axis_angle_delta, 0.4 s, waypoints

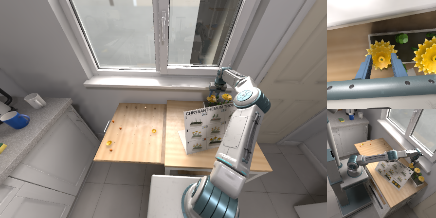R 754 -208 176, 19 -2 -98, -8 -100 0, 38. Base. Head 3 46. Camera 4 154 769, 70 3 -72, 5 -100 0

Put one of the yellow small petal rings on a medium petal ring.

position: 0.0 0.0 -1.1; rotation: 0.02 -0.68 -0.73 0.7; gripper: 4.9
base: 0.0 0.0 0.0
